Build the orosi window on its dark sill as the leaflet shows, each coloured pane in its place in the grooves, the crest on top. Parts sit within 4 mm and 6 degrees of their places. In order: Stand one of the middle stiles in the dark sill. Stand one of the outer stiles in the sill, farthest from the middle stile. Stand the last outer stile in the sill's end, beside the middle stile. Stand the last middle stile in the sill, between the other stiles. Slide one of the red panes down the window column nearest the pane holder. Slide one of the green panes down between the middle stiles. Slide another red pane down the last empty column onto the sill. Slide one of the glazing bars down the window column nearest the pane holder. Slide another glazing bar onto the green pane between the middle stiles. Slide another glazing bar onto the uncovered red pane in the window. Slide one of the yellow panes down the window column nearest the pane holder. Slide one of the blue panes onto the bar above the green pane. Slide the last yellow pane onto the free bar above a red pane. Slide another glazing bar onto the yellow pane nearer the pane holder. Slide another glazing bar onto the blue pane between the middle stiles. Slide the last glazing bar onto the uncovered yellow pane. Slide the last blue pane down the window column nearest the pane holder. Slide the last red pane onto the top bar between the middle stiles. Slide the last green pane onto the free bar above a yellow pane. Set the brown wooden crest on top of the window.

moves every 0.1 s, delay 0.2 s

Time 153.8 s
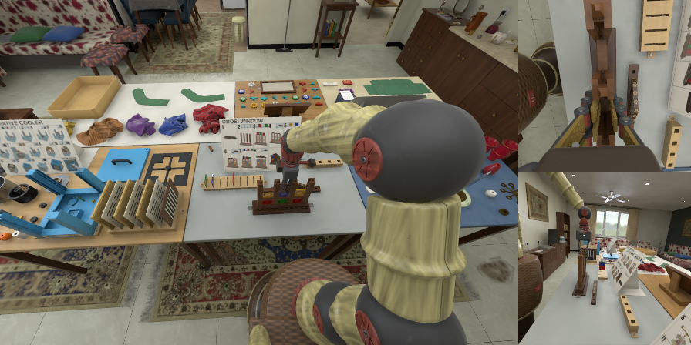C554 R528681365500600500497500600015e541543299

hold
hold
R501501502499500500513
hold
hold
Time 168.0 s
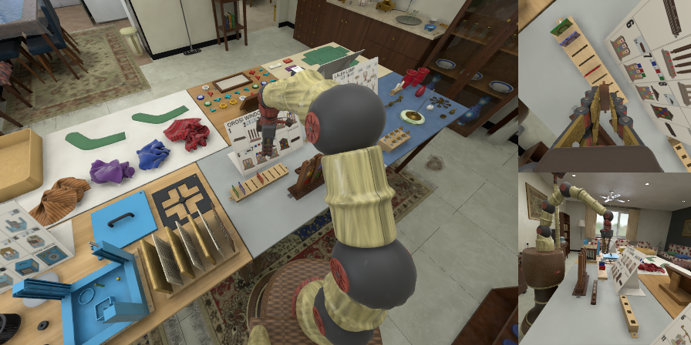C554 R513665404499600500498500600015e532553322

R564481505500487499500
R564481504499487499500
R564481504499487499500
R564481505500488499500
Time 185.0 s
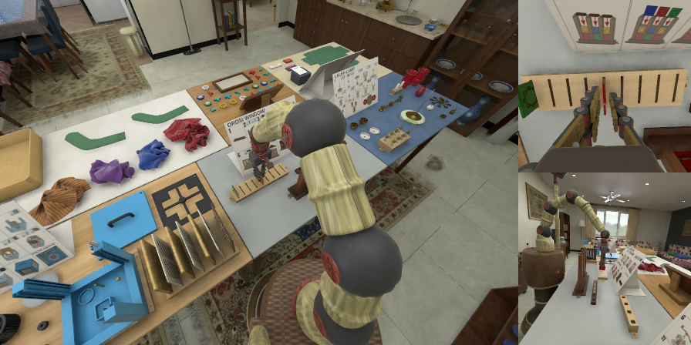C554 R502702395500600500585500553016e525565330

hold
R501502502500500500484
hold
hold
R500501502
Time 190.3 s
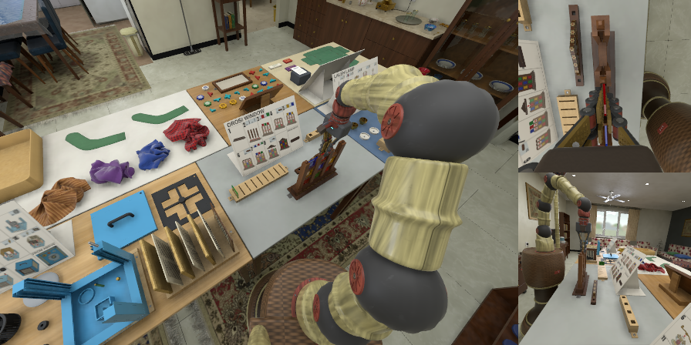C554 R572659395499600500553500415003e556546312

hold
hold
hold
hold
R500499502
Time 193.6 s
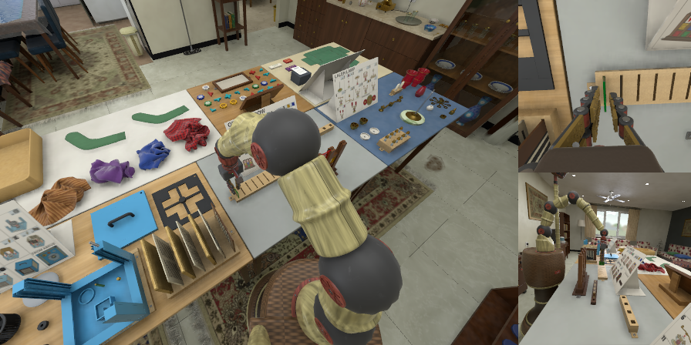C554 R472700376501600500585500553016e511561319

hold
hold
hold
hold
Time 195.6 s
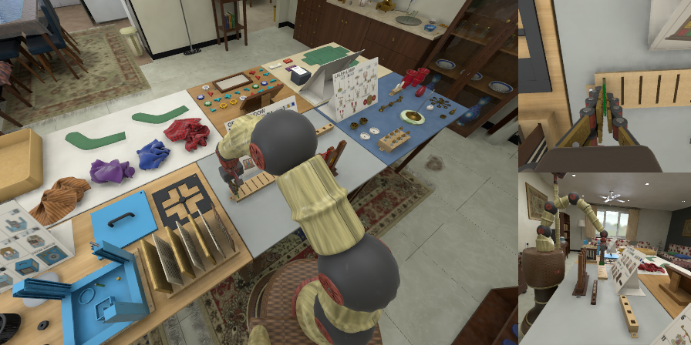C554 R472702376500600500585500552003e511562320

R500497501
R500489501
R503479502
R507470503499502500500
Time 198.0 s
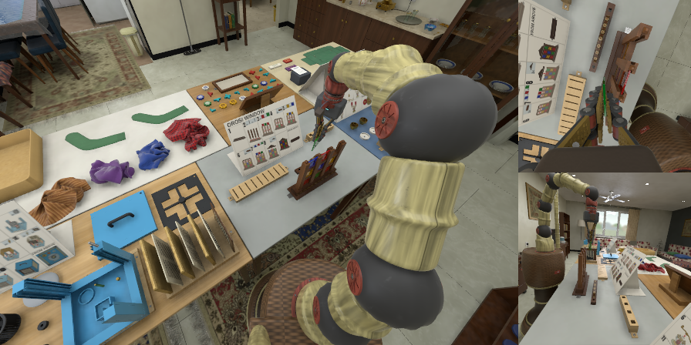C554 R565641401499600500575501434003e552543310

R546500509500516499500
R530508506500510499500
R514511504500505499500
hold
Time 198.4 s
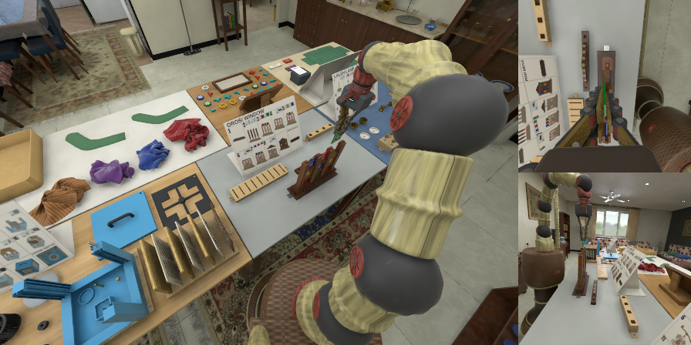C554 R585637404499600500555501417003e559546314

R500502502
hold
hold
R500504502
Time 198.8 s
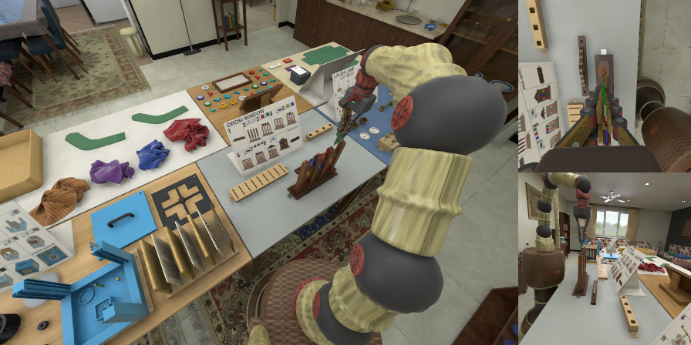C554 R587639404500600500553500415003e561546315

R500508502501500499500
R500513502
R500516502
R500521502
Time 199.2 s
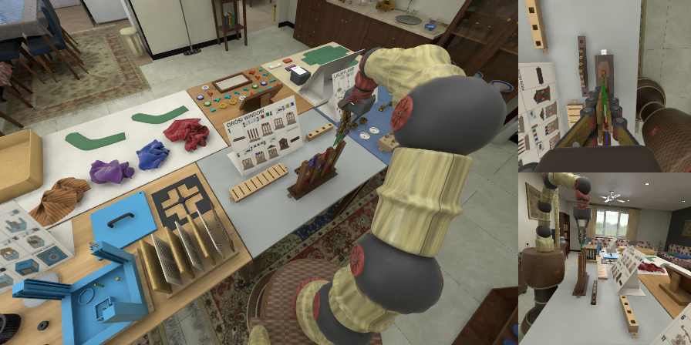C554 R587641404501600501553501415003e561547315

R500525503
R501530502
R501532502
R501527501
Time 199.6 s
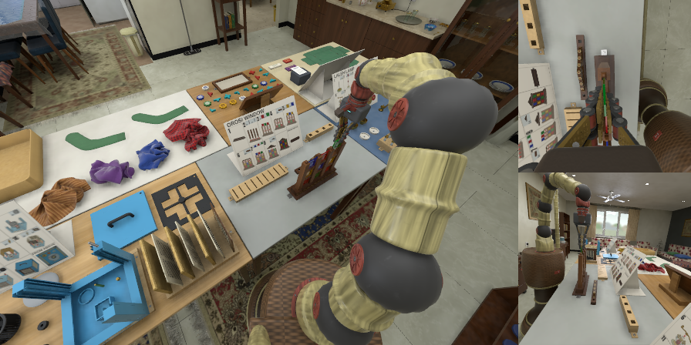C554 R587650404501600501553501415003e561548317

R500517502
R500508502
hold
hold
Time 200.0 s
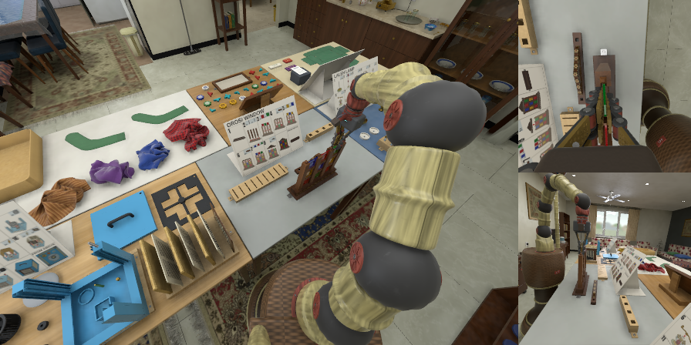C554 R587659404501600501553501415003e562551319

hold
hold
R500501502500500500522
hold
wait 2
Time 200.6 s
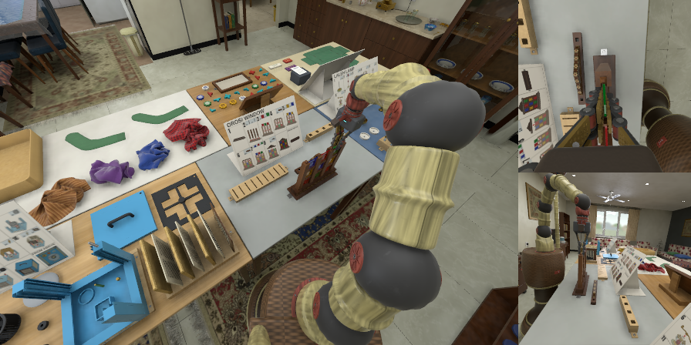C554 R587659404501600501553501415003e562551319

hold
hold
hold
hold
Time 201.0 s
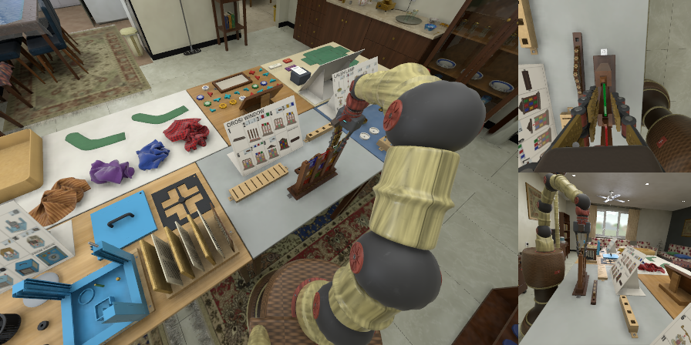C554 R587659404501600501553501415026e562551319

R501497502
R501489502
R500479504
R498471506
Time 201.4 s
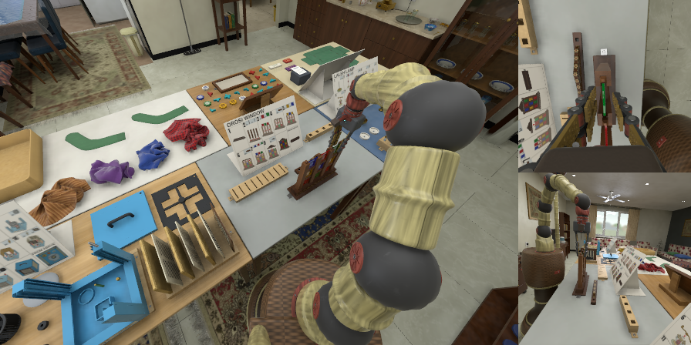C554 R587658404501600501553501415028e562551319

R492476517
R485493533499501500500
R481519542
R484542541499501501500
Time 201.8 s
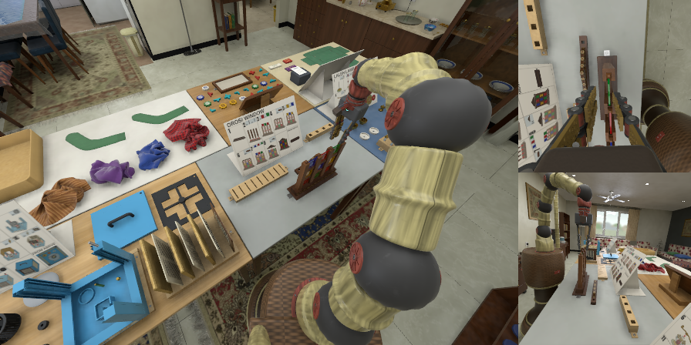C554 R585648408501600502553501415028e561549319

R489556531500501501500
R495563521500502501500
R498563515
R499563512
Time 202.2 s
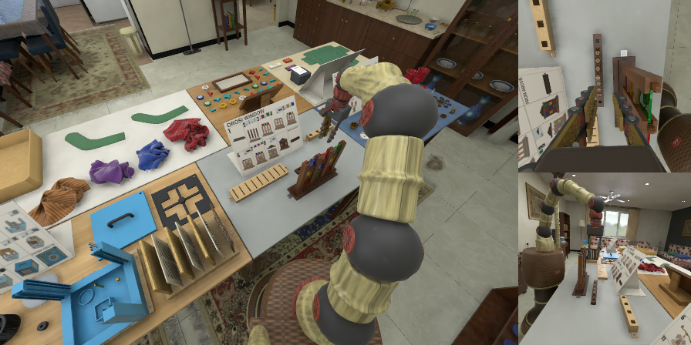C554 R580665421500600500551500414028e561560332

R499553510
R500539507
R500522504
hold
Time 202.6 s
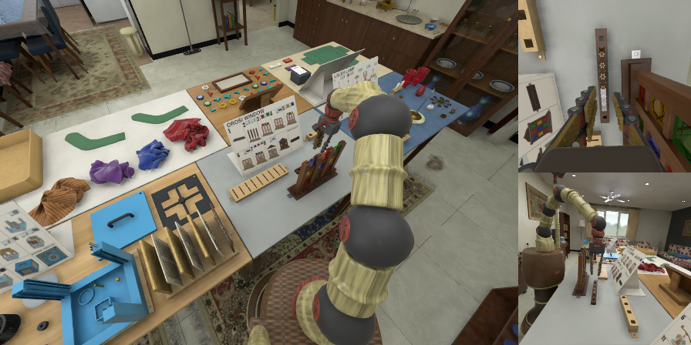C554 R579687425500600500550500414028e562572342

hold
hold
hold
R500510503
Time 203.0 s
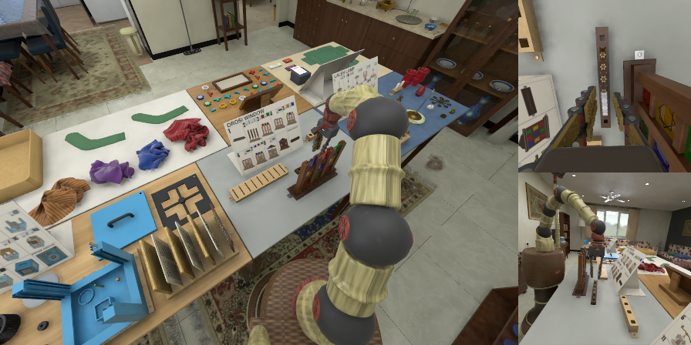C554 R579690425500600500550500414028e562574343

R500518503
R500527503
R501530503500501500500
R501528502
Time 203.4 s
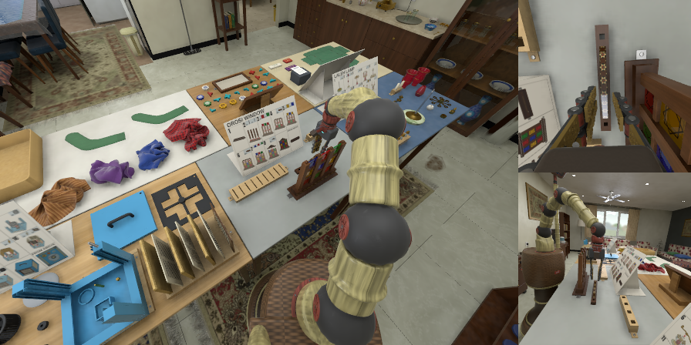C554 R579695425500600500550500414028e562575344

R501523502
R500512503
hold
hold
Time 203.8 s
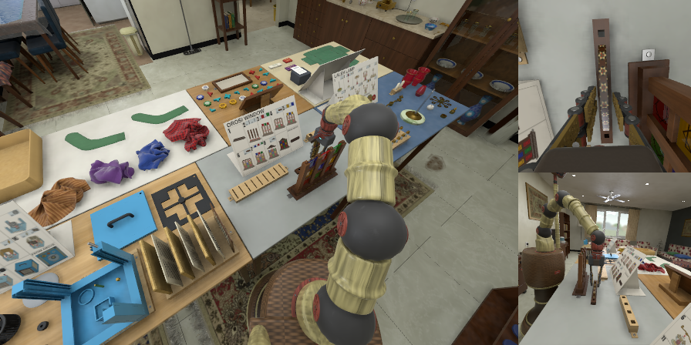C554 R579705425500600500550500413028e563581347

hold
hold
R500502502500500500472
hold
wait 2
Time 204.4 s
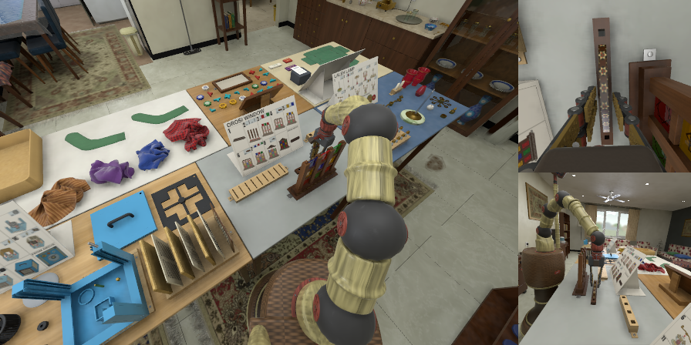C554 R579705425500600500550500413028e563581348

hold
hold
hold
hold
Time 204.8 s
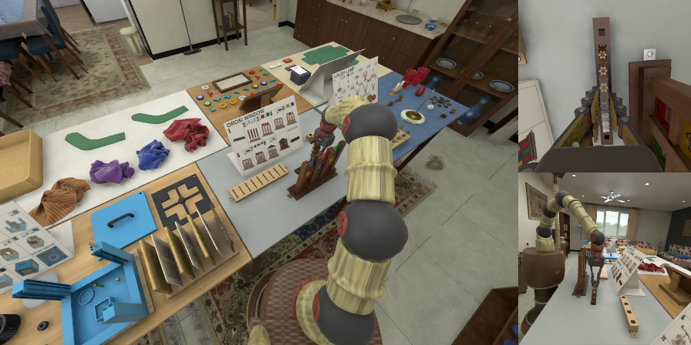C554 R579705425500600500550500413014e563581347

hold
hold
R501497502
R501489502
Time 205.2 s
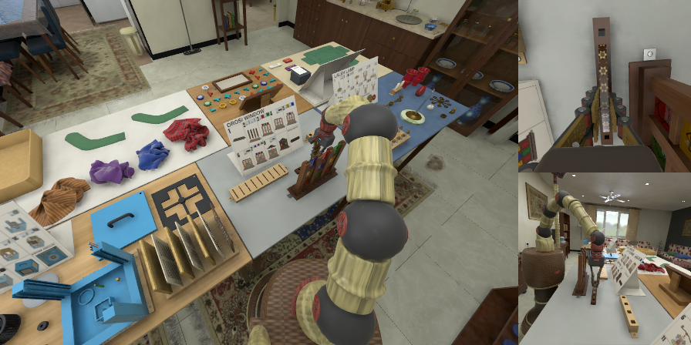C554 R579705425500600500550500413013e563581347

R500475501
R497459497500499500500
R495447492
R492442486
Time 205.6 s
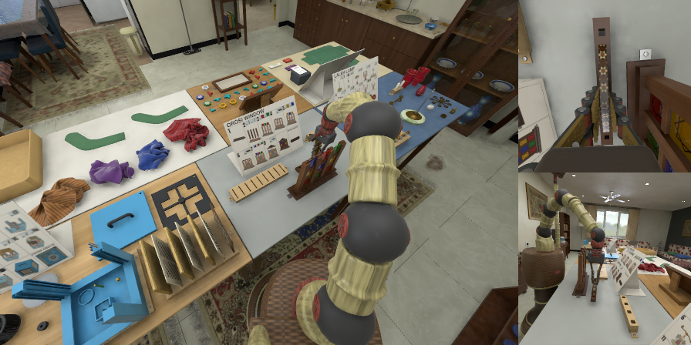C554 R579698425500600501550501413013e563578345

R491442484499499500500
R491442483
R491442482
R491442480498499500500
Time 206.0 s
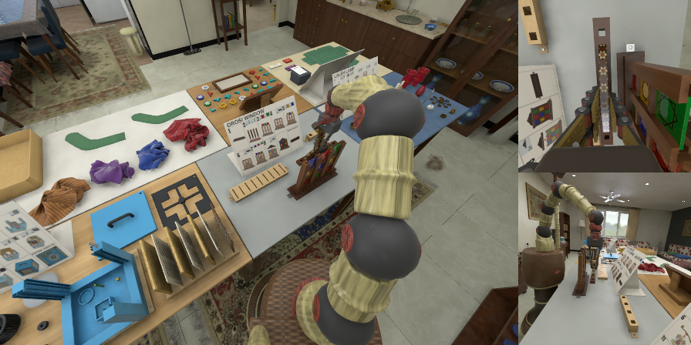C554 R576675419500600502551501414013e560564335

R492443478
R493443476499499501500
R496451472499499501500
R500463464
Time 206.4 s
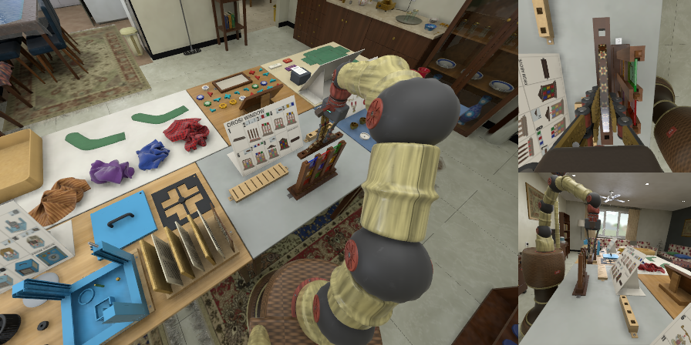C554 R572651410500600501552501415013e556552322

R504482466
R505500477
R504510490
R502509499
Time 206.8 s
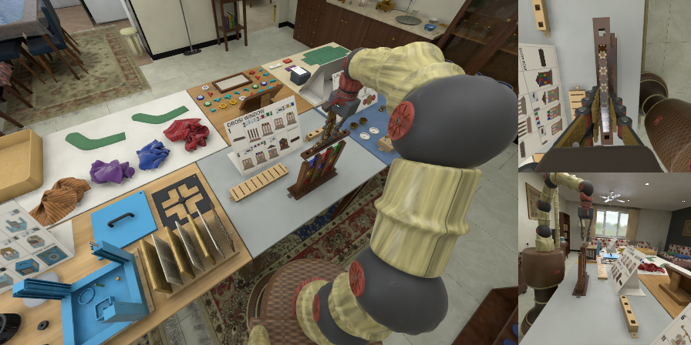C554 R572638397500600501553501415013e554542308

hold
hold
hold
hold
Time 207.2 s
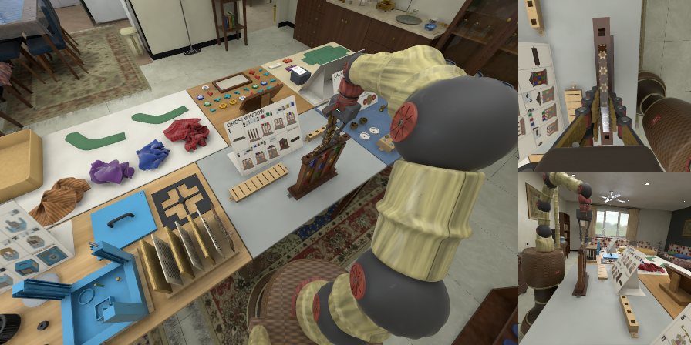C554 R572641395500600500553500415013e554542306

R501500502
hold
hold
R501503502
R501506502
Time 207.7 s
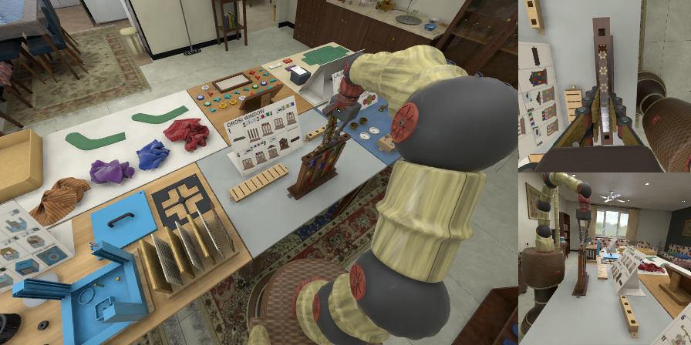C554 R572640395500600500553500415013e554542306

R501510502
R501510502
R500510502
R500508502
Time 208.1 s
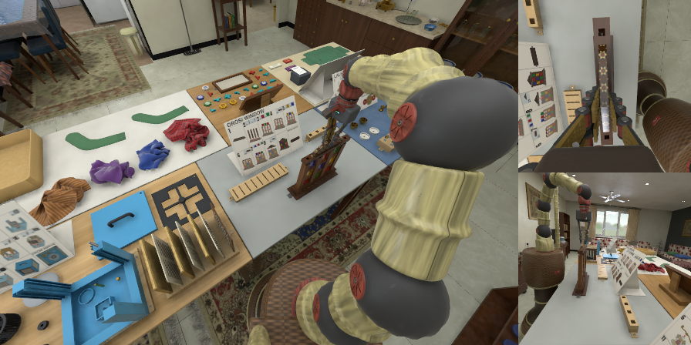C554 R572643395500600500553500415013e555542307

hold
R501502502
hold
hold
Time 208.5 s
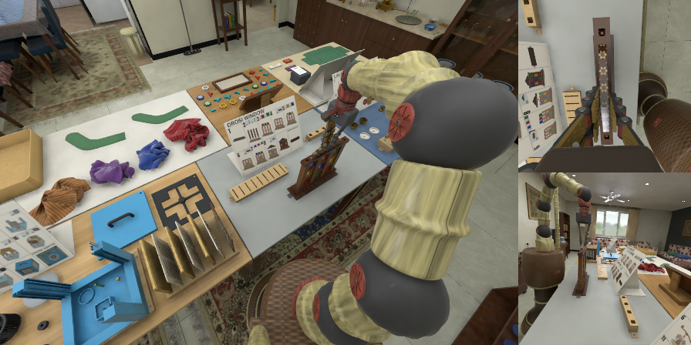C554 R572645395500600500553500415013e555543307

hold
R501501502499500500527
hold
hold
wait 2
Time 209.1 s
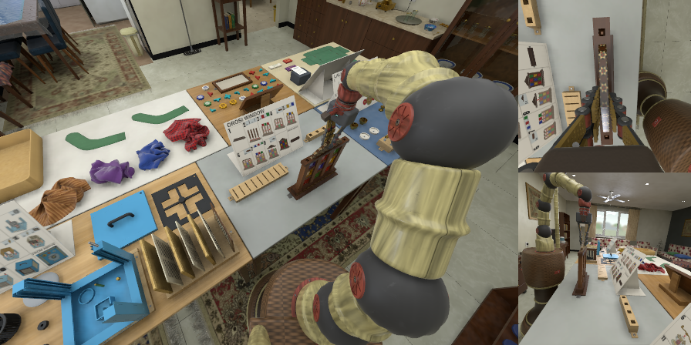C554 R572645395500600500553500415014e555543308

hold
R500501502
hold
R500500502
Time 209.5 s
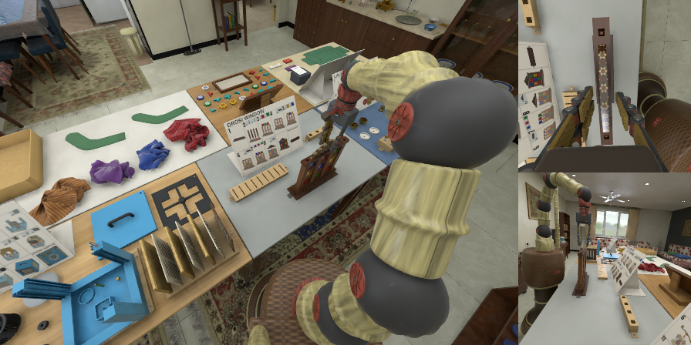C554 R572646395500600500553500415040e555543308

R501492502
R501481502
R502468502
R506461503
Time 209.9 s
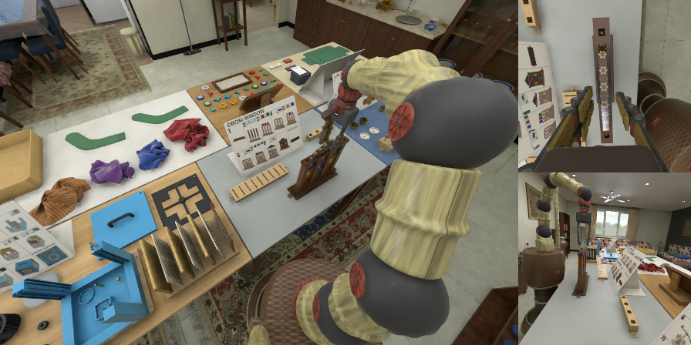C554 R572644395500600500553500415040e555543307

R522460507
R541465511
R556476514500501500500
R559488514
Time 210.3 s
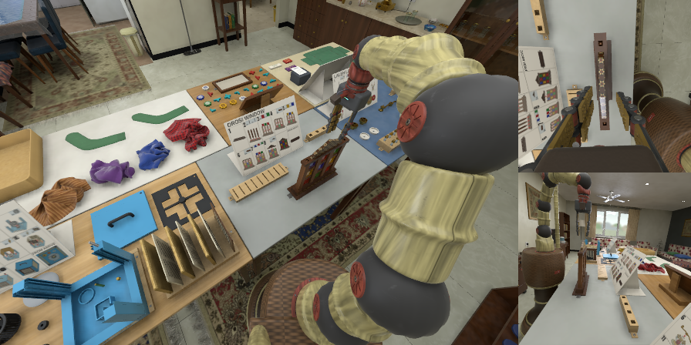C554 R578628396500600500553500415040e556540305

R545501511
R527509507
R510510504
R502505502
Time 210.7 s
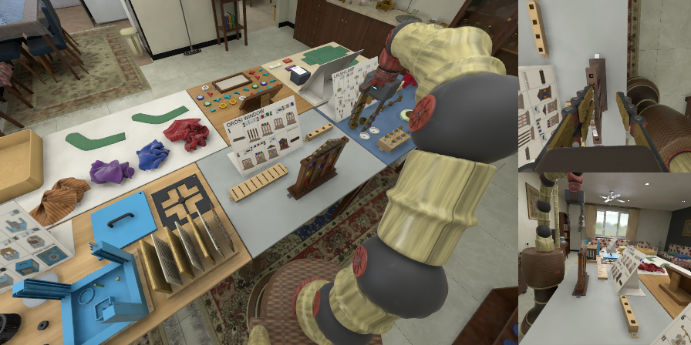C554 R597624399499600500552501415040e562543310

hold
hold
hold
hold
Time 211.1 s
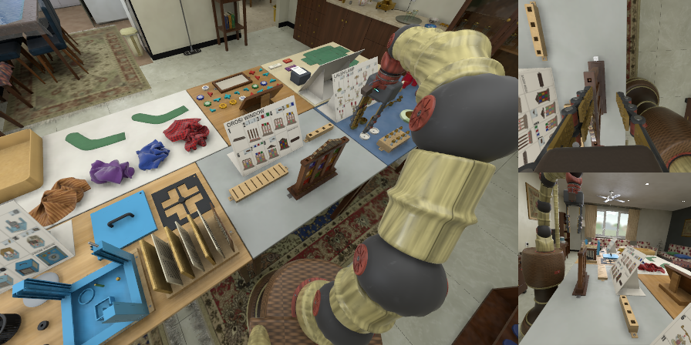C554 R599625399500600500552500415040e564544311

hold
R500501503
hold
hold
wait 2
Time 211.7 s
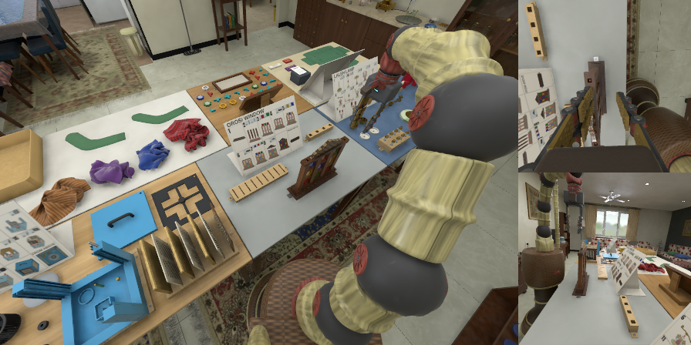C554 R598626400500600500552500415040e564544311

hold
hold
hold
hold
